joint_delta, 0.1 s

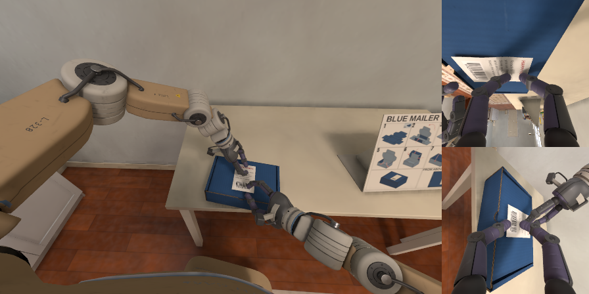R joints 28 36 -73 126 2 -46 69, 357 -16 898, 59 65 -48, 63 1 78, 14, tips 0 -16 146, 0 15 146. L joints 94 9 -118 75 -33 17 -10, 462 7 876, 5 -51 -86, 99 11 0, 14, tips 0 15 145, 0 -16 147. Torso joints 503. Base. Camera 96 17 1377, 66 15 -74, 22 -98 0

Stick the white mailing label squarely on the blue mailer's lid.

R498512502510497502504499t500500499i500500500 L493495495490500500497509t500509503i500500501 B500500500
